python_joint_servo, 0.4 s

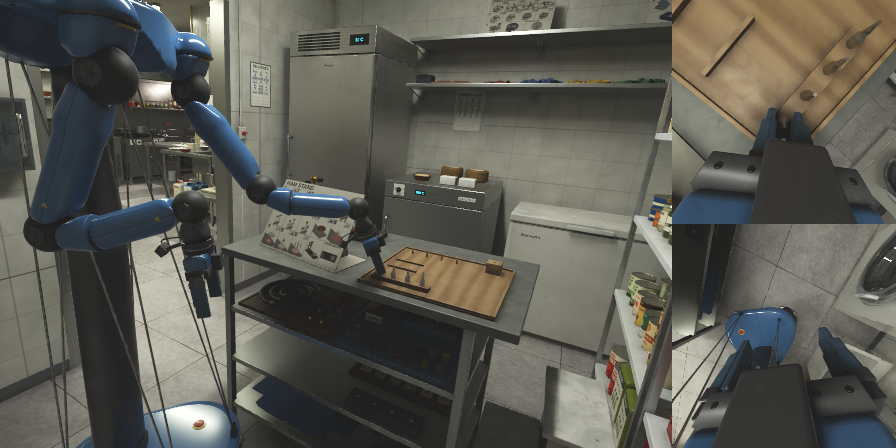R joints 0 -31 140 0 -100 -4, 269 -215 963, 15 0 -99, 8 -100 1, 94. L joints -2 31 58 -1 -65 4, 706 201 904, 41 1 -91, 3 -100 0, 23. Torso joints 780. Base. Camera 556 -1017 1383, -1 96 -26, 100 2 5
right.servo_j([0.001, -0.548, 2.452, 0.001, -1.753, -0.077])
right.gripper.move(0.094)
left.servo_j([-0.031, 0.539, 1.008, -0.024, -1.126, 0.062])
left.gripper.move(0.023)
torso.move(0.780)
base.move(0.000, 0.000, 0.000)

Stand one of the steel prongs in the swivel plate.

left.servo_j([-0.031, 0.537, 1.030, -0.023, -1.145, 0.062])
left.gripper.move(0.000)
